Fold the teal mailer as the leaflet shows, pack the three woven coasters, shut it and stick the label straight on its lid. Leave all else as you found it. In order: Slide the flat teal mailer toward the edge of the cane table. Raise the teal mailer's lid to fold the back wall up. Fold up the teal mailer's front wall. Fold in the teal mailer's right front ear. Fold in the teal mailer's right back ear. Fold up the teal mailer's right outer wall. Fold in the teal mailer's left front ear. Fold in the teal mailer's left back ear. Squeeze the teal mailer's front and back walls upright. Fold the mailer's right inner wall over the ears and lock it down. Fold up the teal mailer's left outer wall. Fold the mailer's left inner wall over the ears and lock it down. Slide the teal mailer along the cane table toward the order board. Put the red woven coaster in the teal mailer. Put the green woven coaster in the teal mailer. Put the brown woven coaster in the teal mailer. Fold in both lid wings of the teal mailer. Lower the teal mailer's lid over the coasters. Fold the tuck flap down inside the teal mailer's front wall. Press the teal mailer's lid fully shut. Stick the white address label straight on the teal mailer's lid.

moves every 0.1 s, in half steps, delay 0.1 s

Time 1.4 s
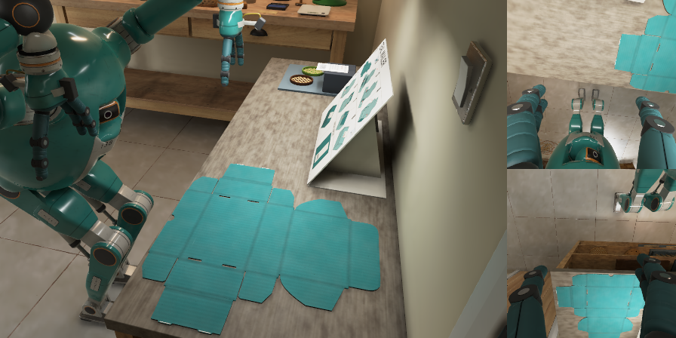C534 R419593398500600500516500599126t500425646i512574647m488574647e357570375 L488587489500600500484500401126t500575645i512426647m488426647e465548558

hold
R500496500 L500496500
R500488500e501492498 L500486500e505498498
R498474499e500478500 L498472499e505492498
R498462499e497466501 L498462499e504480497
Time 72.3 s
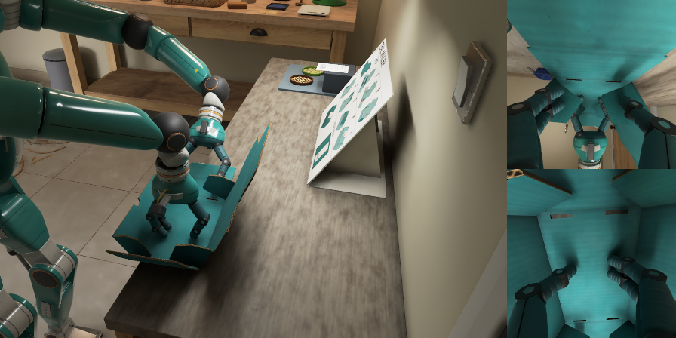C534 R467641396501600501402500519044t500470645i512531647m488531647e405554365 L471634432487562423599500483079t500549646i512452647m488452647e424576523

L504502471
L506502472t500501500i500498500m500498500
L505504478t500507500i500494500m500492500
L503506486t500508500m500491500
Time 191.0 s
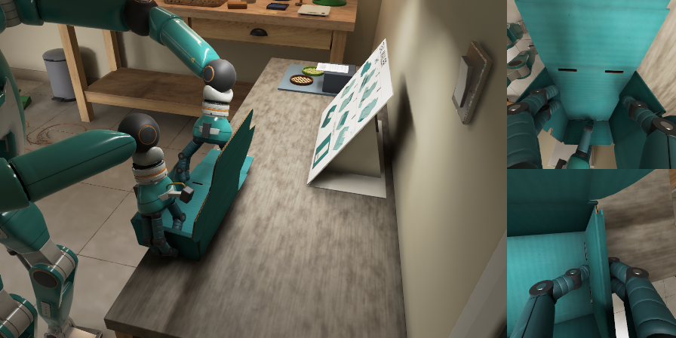C534 R464641386521595475463484409003t500491641i512510646m488511646e394585353 L477630429488591460594498467091t500554646i512445647m488446647e433560504

Rt500518491i500477488 Lt500517497m500485497
Lt500518496m500485496
Li500497499m500484496
Lt500519496
Li500496499
Lt500506499i500501500m500494498
Lt500500499i500503499m500500498
Lt500499499m500502499
Lt500501500i500500499m500499500
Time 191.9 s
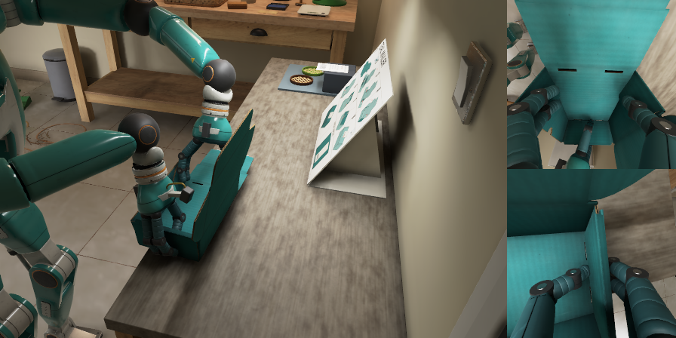C534 R464641386521595475463484409003t500491641i512510646m488511646e394585353 L477630428488591460594498467088t500553646i512447646m488448646e433560504

Lt500489500i500508500m500509500
Lt500478499i500517501m500517500
Lt500476498i500518500m500518499
Lt500491499i500509500m500507500
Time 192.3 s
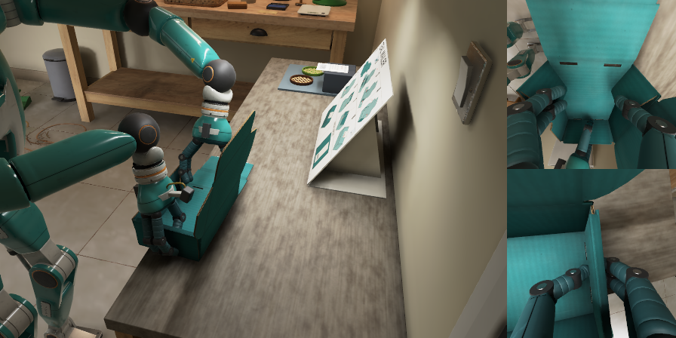C534 R464641387521595475463484409003t500491641i512510646m488511646e394585353 L477630428488591460594498467062t500538645i512458647m488459647e433560504

L501500503t500505500i500499500m500497500
L506502514495500502500t500511501i500493500m500492500
L511504526489500503500t500512501i500492500m500491500
L512506533489500503500t500510500i500493500m500492500
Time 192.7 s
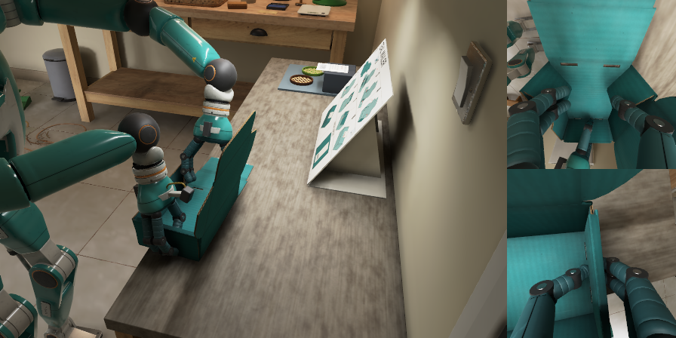C534 R464641387521595475463484409003t500491641i512510646m488511646e394585353 L478630430487590458595498467062t500539645i512459647m488460646e433561505

L512504533488500505500t500508500i500494500m500493500
L514506542482500508500t500516501i500485500m500484500
L517512550473500513500t500535496i500469495m500469495
L520514556467500514500t500544487i500461489m500457488
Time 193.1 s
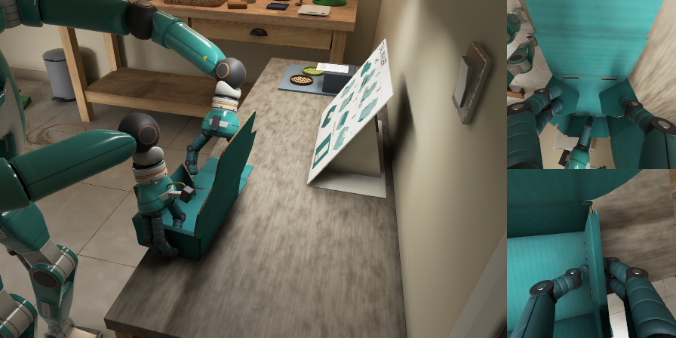C534 R464641387521595475463484409003t500491641i512510646m488511646e394585353 L481631439481581445595500467102t500561646i512441647m488441646e431567511

L518514551468500513500i500465487m500467488
L510512528477500508500t500518490m500479490
L502512505486500506500
L498510495489500503500m500496498
